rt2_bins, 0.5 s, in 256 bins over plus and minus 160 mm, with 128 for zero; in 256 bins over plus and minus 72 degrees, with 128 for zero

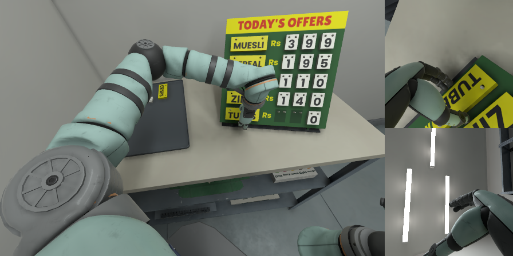R 289 -113 315, 15 44 89, 5 -90 44, 81, tips 13 -10 103, 18 89 104, 3 90 105. L 559 195 63, 67 37 -64, 56 31 77, 50, tips 12 -7 105, 18 -70 105, 3 -71 105. Base. Head 39 42. Camera 141 53 483, 46 47 -75, 62 -78 -10

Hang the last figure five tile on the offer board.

0 128 128 128 128 128 128 0 128 128 128 128 128 128 128 128 128 98 137 153 128 133 121 90 128 128 128 128 128 128 128 128 128 128 128 128 128 128
